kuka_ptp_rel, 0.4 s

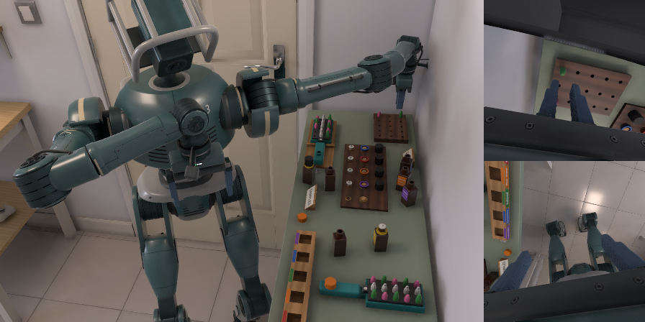R joints 108 12 -78 112 -68 97 -76, 288 20 242, 0 0 -100, 0 -100 0, 110. L joints 142 83 54 54 75 80 108, -153 753 75, -1 0 -100, 91 -42 -1, 19. Torso joints 372. Base. Camera 1098 -28 952, -78 14 -61, 23 97 -7

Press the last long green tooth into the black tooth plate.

L: PTP_REL {A1 -0.18, A2 2.81, A3 -0.73, A4 -4.92, A5 1.38, A6 0.29, A7 2.70}
